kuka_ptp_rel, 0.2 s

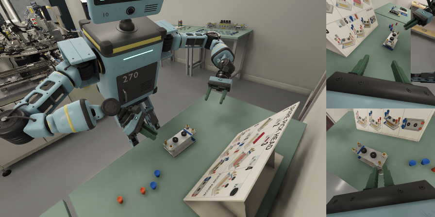R joints 80 65 -79 140 -142 52 46, 423 -156 951, 56 47 -69, 64 -77 0, 15. L joints 89 72 -85 114 -52 33 -61, 465 201 974, 26 -83 -50, -95 -30 0, 64. Torso joints 454. Base. Camera 815 -382 1424, -64 48 -60, 64 76 -9

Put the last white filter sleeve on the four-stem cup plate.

R: PTP_REL {A1 0.99, A2 -1.03, A3 -1.07, A4 -0.29, A5 -0.15, A6 0.34, A7 0.45}
R: GRIP(11.5)
L: PTP_REL {A1 -0.21, A2 -0.11, A3 -0.04, A4 -0.19, A5 0.13, A6 -0.02, A7 -0.23}
SET_torso({t1 0.8})
